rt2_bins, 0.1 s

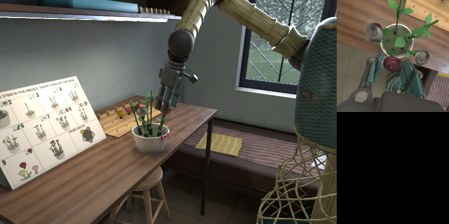R 743 -13 207, 17 -18 -97, -56 -83 5, 55. Camera 839 855 493, -11 -93 -34, -99 11 2

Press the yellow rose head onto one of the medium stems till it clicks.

0 126 121 140 128 128 128 130
